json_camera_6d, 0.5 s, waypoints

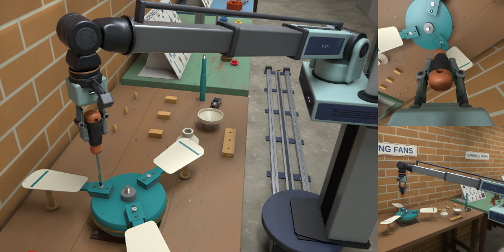R -222 10 803, -2 84 54, -77 33 -55, 34. Base. Camera 1601, 2 -84 -54
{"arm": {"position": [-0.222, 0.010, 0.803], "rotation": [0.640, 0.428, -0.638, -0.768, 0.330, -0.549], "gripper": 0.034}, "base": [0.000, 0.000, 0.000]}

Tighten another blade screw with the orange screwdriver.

{"arm": {"position": [-0.226, 0.014, 0.802], "rotation": [-0.503, 0.459, -0.733, -0.864, -0.290, 0.412], "gripper": 0.025}, "base": [0.000, 0.000, 0.000]}
